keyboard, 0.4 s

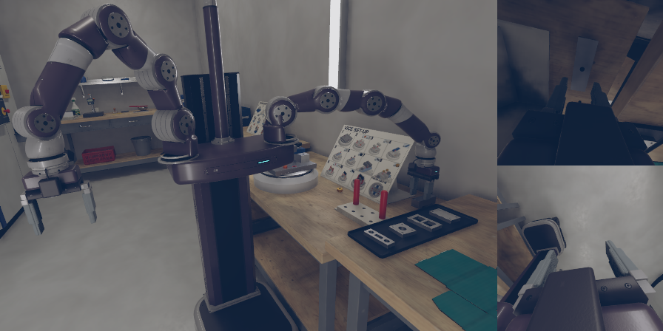R -427 282 553, 0 100 0, -92 0 -39, 94. L 651 483 1013, -1 100 0, 40 0 -92, 47. Base. Camera 537, -2 30 95, 100 6 0

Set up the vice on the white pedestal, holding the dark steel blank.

L> f23 w1 q1
